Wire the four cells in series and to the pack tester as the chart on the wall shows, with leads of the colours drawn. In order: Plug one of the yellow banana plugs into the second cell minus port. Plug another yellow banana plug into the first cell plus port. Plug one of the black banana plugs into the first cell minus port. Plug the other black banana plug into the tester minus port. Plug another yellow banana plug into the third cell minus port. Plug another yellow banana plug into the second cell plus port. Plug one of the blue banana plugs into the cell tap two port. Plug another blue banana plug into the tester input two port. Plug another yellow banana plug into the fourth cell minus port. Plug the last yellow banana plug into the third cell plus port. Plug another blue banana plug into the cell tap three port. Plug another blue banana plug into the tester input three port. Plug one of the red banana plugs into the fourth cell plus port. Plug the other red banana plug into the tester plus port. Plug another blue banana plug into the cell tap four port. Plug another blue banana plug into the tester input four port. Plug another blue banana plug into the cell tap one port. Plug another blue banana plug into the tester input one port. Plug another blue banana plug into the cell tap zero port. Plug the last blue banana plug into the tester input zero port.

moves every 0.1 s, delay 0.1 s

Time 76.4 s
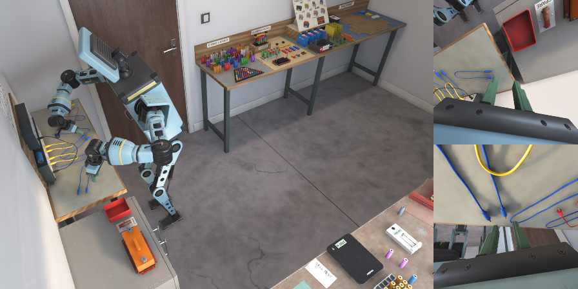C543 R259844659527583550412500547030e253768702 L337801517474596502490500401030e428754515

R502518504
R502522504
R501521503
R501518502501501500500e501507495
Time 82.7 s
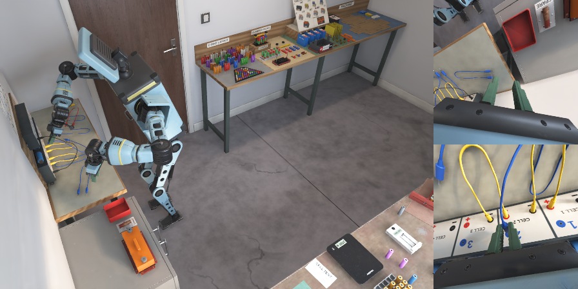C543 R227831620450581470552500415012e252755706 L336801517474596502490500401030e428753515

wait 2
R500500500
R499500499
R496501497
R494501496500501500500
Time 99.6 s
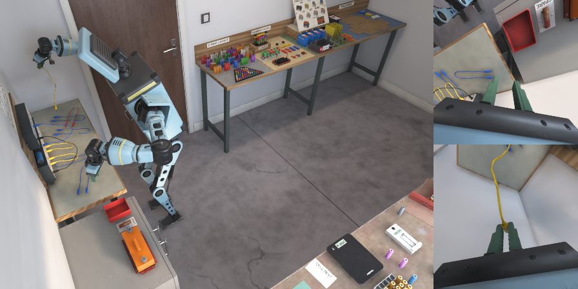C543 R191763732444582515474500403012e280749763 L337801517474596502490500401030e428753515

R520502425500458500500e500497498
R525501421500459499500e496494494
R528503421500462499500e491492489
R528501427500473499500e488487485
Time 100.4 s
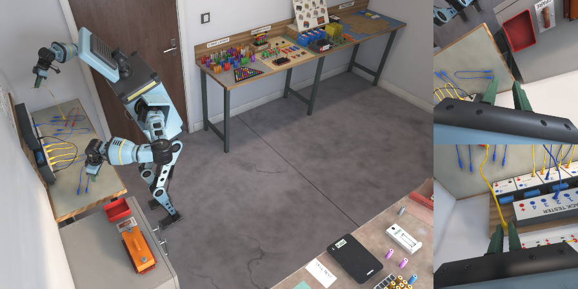C543 R211764672451582470553500415012e273742755 L337801517474597502490500401030e428753515

R517510455
R514524462
R512538469500500500500e489500482
R509551477e491507487
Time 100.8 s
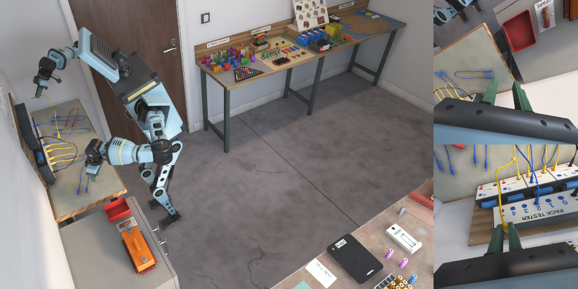C543 R217771653451582470553500415012e267737744 L337801517474596502490500401030e428753515

R505558485e491515490
R500562496e494520498
R495562507e498521505
R491561516499500501500
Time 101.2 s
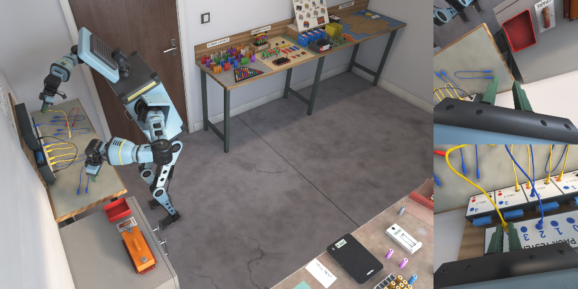C543 R218799649451582470553500415012e263745740 L336801517474596502490500401030e428753515

R489563521
R487561522
R488559521e501519504
R490551519
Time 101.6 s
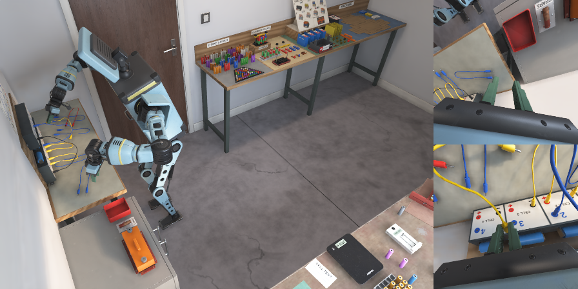C543 R214823657451581470553500415012e263753743 L337801517474596502490500401030e428753515

R491541513
R486532502
R480527492
R481519489
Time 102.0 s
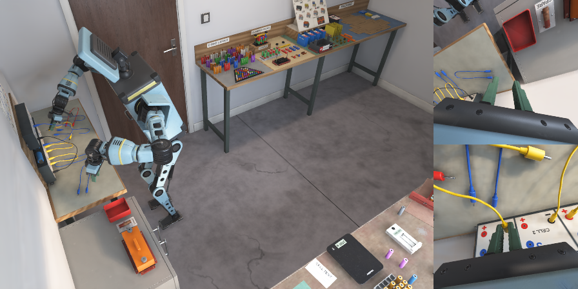C543 R208840661450581469553500415012e262760742 L337801518474596502490500401030e428753515

R487513493
R494506497
hold
hold
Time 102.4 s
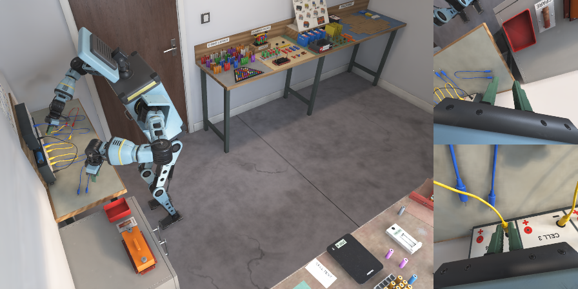C543 R203845658450581470553500415012e259762735 L336801517474596502490500401030e428753515

hold
R497500497
R494500495
R494501495500500499500e496497491
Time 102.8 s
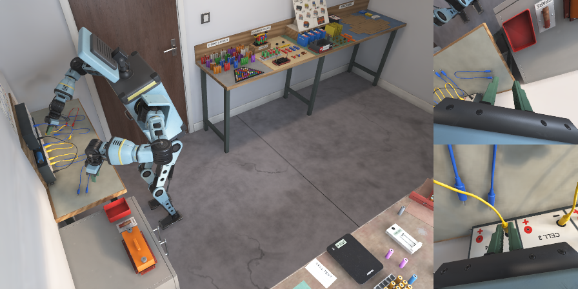C543 R202845657450581470553500415012e259762734 L337801517474596502490500401030e428753515

R495501497
R496501499
R497501499
R497500498
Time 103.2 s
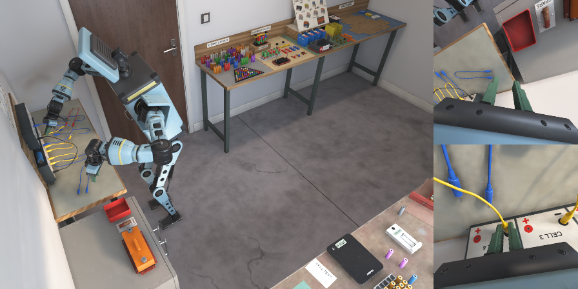C543 R201845656451582470553500415012e258762732 L336801517474596502490500401030e428753515

R495500496
R491500494500500501500
R488500492
R487500491499500501500
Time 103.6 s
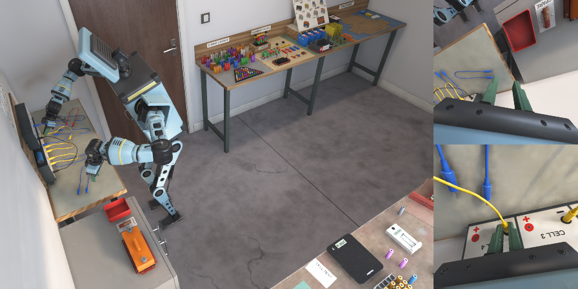C543 R198845655451582470552500415011e257762730 L337801518474596502490500401030e428753515

R487500492
R488499493
R489499494
R494500496499500502500
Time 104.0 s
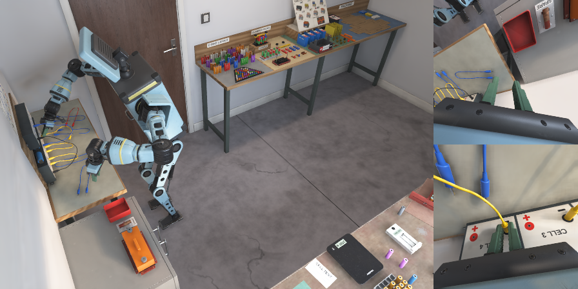C543 R197845654452582470552500415012e257762728 L337801518474596502490500401030e428753515

R498500499
R499500499499500501500
R499499499
hold
